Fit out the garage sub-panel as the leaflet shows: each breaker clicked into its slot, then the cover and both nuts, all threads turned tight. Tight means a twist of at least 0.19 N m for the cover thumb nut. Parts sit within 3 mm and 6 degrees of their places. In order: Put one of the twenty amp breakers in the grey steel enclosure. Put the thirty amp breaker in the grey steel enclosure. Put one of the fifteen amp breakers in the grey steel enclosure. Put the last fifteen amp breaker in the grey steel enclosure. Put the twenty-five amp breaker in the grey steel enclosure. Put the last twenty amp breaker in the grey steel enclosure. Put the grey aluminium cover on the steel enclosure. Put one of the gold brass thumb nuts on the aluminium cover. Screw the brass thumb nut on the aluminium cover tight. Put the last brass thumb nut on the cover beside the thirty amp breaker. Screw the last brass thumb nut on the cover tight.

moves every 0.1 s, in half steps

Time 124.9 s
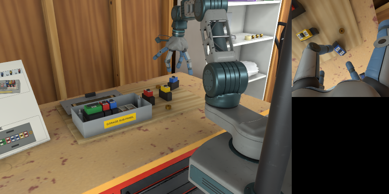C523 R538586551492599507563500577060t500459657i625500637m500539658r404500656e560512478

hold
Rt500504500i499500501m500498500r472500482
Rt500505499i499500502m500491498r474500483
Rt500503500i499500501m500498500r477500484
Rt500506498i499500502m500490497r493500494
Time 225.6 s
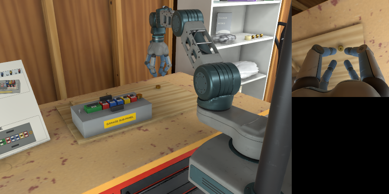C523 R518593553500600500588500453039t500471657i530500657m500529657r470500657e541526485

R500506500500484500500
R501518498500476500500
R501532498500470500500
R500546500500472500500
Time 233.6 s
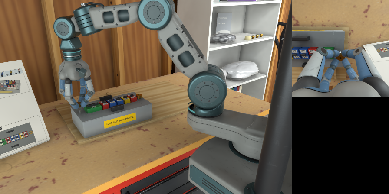C523 R442588450500600500403500523018t500482657i519500657m500520657r481500657e512512434

hold
hold
R502500501
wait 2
Rt500509496i484501492r515501492
hold
R501502498
hold
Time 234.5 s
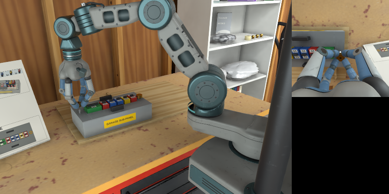C523 R442588450500600500403500523018t500482657i519500657m500520657r481500657e512512434

hold
hold
R502506501
R503510499
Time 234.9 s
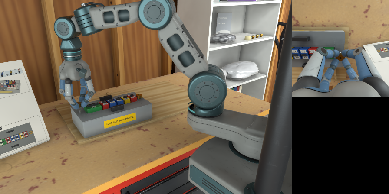C523 R442588450500600500403500523018t500482657i519500657m500520657r481500657e512512434

R503514499
R503516499
R502514501
R500512500
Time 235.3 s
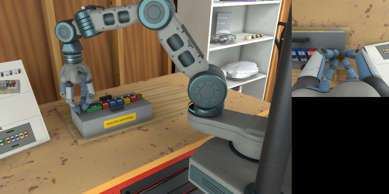C523 R443591450500600500403500523018t500482657i519500657m500520657r481500657e512512434

hold
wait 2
Rt500505498i492500496m500492496r507500497
R500504500t500501500i499500500m500501500r500500501
Rt500498500i502500500m500502500r498500500
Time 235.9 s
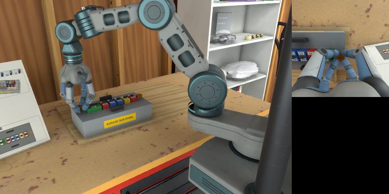C523 R443591450500600500403500523020t500481657i519500658m500520657r480500657e512512434

Rt500496500i504500500m500504500r496500500
Rt500496499
Rt500497500i503500500
Rr497500500
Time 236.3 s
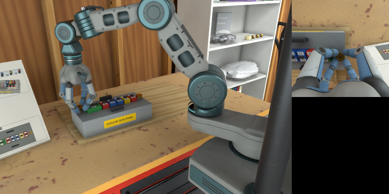C523 R443591450500600500403500523026t500478657i523500658m500524657r478500657e511512434

Rr497500500
R502502501r497500500
R502500501t500498501
R502492501500498500500r497500501
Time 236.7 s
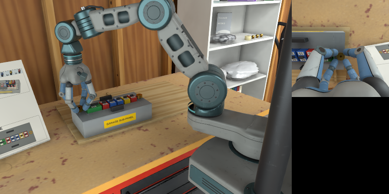C523 R443591450500600500403500523028t500477657i524500658m500524657r476500656e512512434

R502480501500496500500
R500478500500480500500t500499500r500500501
R499486497500456500500
R500496500500432500500
